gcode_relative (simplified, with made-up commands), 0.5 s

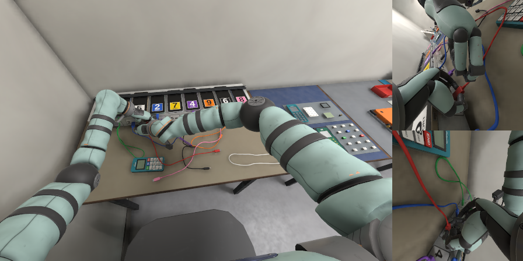R 558 137 810, 72 0 -69, 0 100 0, 18, tips 14 18 91, 14 61 91, 5 36 62. L 599 146 779, 10 0 -99, -3 100 0, 5, tips 15 -27 91, 15 -51 91, 6 -38 53. Base. Head -9 46. Camera 154 -11 1329, 57 -10 -82, -15 -99 2

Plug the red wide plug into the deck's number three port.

T1 G91 G1 X2.1 Y1.2 Z-0.9 A0.0 B0.0 C0.0 S17.8
T2 G91 G1 X2.4 Y0.1 Z-0.2 A-0.3 B0.3 C-5.3 S0.0
T2 M100 (thumb) 0.4 0.0 0.0
T2 M100 (index) 0.1 -0.4 0.9
